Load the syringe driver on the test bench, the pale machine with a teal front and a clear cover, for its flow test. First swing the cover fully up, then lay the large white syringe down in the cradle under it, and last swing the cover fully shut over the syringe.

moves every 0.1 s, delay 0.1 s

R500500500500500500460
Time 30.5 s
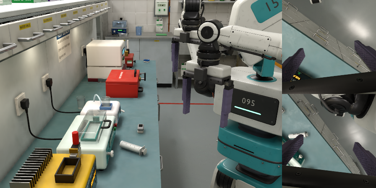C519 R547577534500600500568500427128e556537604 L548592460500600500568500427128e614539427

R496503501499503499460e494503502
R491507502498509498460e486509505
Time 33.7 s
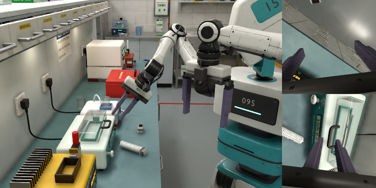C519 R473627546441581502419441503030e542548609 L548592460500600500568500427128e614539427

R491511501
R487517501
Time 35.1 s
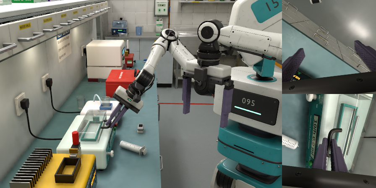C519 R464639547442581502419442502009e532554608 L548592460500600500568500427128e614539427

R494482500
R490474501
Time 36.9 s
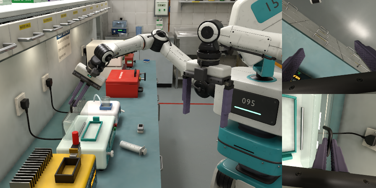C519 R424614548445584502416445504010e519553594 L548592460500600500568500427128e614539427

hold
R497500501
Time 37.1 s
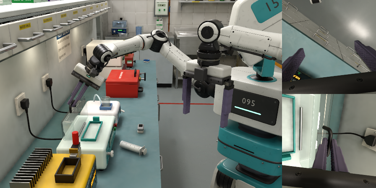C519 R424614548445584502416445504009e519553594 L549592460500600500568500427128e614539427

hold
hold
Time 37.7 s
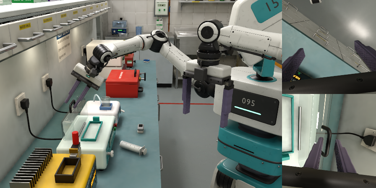C519 R423614548444583502417444503030e519553594 L549592460500600500568500427128e614539427

hold
R506492500
R514483499500499500532
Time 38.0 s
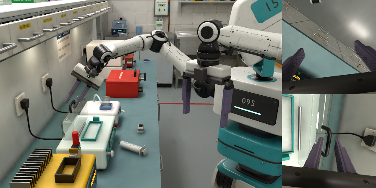C519 R423615548444583502417444503030e519553594 L548592460500600500568500427128e614539427

R526479499500495497500
R536483500500489493500
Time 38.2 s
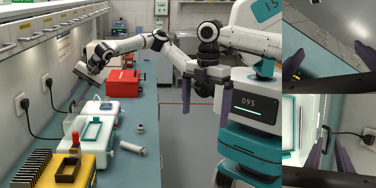C519 R426611548444583501417444503030e521552596 L548592460500600500568500427128e614539427

R543494501501483490500
R546504502502479488500
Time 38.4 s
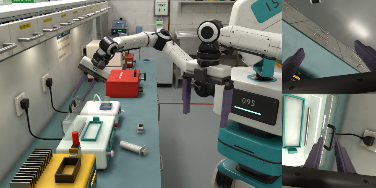C519 R433607548448585497415448496033e524553600 L548592460500600500568500427128e614539427

R547508502503478486500
R548509501504477486500
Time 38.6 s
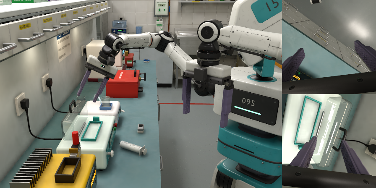C519 R446608549458590490412457478062e528558608 L548592460500600500568500427128e614539427

R548510501505477487500
R548510502506477487500
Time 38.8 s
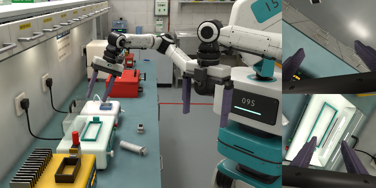C519 R456610549469594487414466462062e529561611 L548592460500600500568500427128e614539427

R548510502507477487500
R548511502508477488500
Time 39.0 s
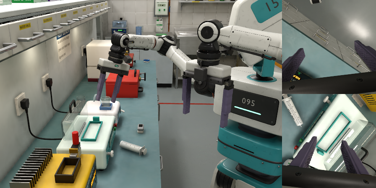C519 R463611549477596486417473450062e530562611 L548592460500600500568500427128e614539427

R546518502509478489500
R542527501509480491500e501503502
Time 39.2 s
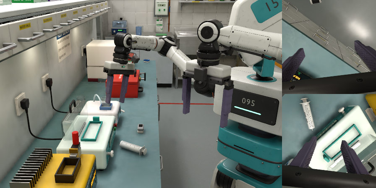C519 R474613550487599489426483435062e531563613 L548592460500600500568500427128e614539427

R531538501507485493500e500506503
R520545501504490496500e499509504
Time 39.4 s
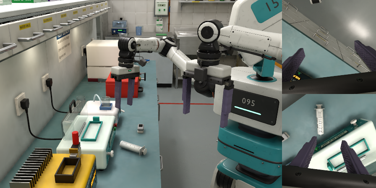C519 R485621550496600496438494422062e531564614 L548592460500600500568500427128e614539427

R511549501502494497500e497509503
R506549500501497498500
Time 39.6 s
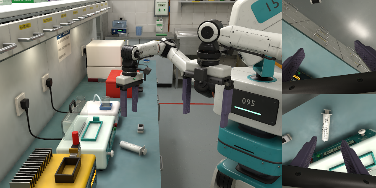C519 R488629551498600498442497419062e531565614 L548592460500600500568500427128e614539427

R504548500501498499500
R504544500
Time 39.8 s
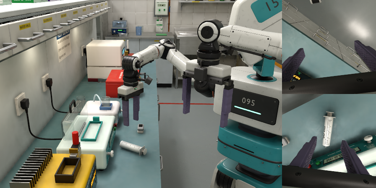C519 R489640551500600499444499417062e530567614 L548592461500600500568500427128e614539427

R503534500501499500500
R502522500
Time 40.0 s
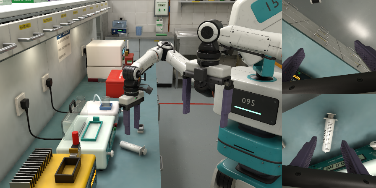C519 R490650551500600500445500417062e528569614 L548592460500600500568500427128e614539427

R501511500
R500503500
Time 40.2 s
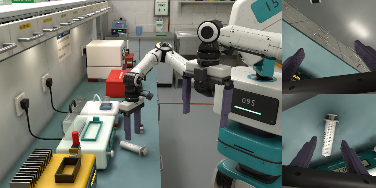C519 R490655551501600500446501416062e527570614 L548592460500600500568500427128e614539427

hold
hold
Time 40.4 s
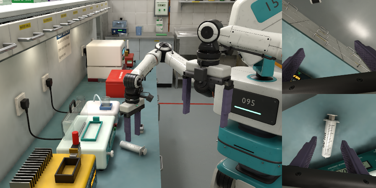C519 R490656551500600500446500416062e527570614 L548592460500600500568500427128e614539427

R500507500
R500515500
